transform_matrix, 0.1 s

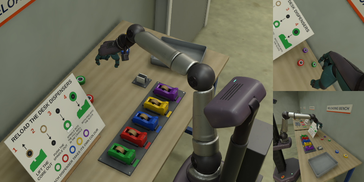R 620 -161 243, 14 -12 -98, 92 39 8, 42, tips 15 7 124, 15 86 126, 6 44 74, -10 40 66, -21 39 60. Base. Camera -155 934 1440, 35 -61 -72, -87 -50 0
matrix: -0.374 0.917 0.140 0.620 0.913 0.390 -0.119 -0.161 -0.164 0.083 -0.983 0.243; gripper: 0.042; thumb: 0.015 0.007 0.124; index: 0.015 0.086 0.126; middle: 0.006 0.044 0.074; ring: -0.010 0.040 0.066; little: -0.021 0.039 0.060
base: 0.000 0.000 0.000

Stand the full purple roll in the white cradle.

matrix: -0.473 0.858 0.199 0.687 0.853 0.503 -0.141 -0.160 -0.221 0.103 -0.970 0.243; thumb: 0.015 0.007 0.125; ring: -0.010 0.040 0.067; little: -0.021 0.038 0.059
